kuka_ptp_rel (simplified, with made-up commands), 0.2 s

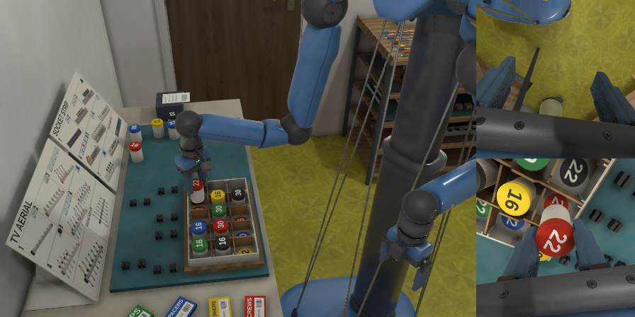R joints 23 3 107 0 -110 59, 416 -360 133, 0 0 -100, 99 13 0, 43. L joints -3 -45 138 0 -93 0, 170 211 117, 0 0 -100, 5 100 0, 94. Torso joints 831. Base. Camera 885 564 1042, -44 -65 -62, -81 58 -3

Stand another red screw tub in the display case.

R: PTP_REL {A1 0.00, A2 -0.30, A3 -2.35, A4 -0.02, A5 2.61, A6 -0.52}
R: GRIP(31.7)
L: PTP_REL {A1 0.12, A2 0.02, A3 -0.01, A4 0.01, A5 -0.02, A6 -0.12}
